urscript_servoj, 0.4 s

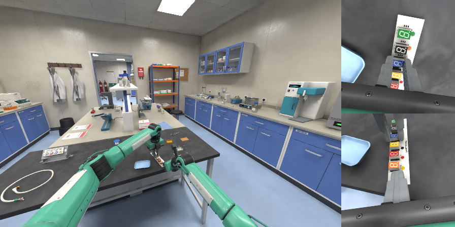R joints 60 -15 -59 54 -126 45 -12, 692 332 21, 34 75 -57, 91 -42 -1, 0. L joints 71 41 -57 61 -113 99 74, 737 425 25, 1 0 -100, 86 -52 1, 18. Torso joints 565. Camera 141 41 553, 87 39 -29, 41 -91 0
servoj([1.0500, -0.2704, -1.0338, 0.9385, -2.2014, 0.7811, -0.2083]) # right
rq_move(255) # right
servoj([1.2358, 0.7097, -1.0032, 1.0706, -1.9647, 1.7217, 1.2832]) # left
rq_move(214) # left
set_torso([0.565])

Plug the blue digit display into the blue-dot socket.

servoj([1.0543, -0.2691, -1.0351, 0.9392, -2.2013, 0.7935, -0.2029]) # right
servoj([1.2414, 0.7050, -1.0078, 1.0662, -1.9693, 1.7283, 1.2845]) # left
rq_move(126) # left
